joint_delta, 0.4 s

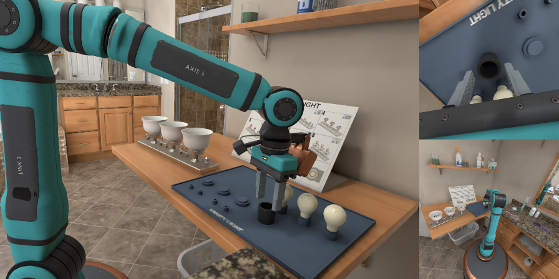R joints 15 -3 113 0 70 -25, 591 -138 865, 0 0 -100, -18 98 0, 53. Base. Camera 299 -630 1156, 26 93 -26, 96 -26 5

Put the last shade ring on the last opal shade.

R500507520500473500500
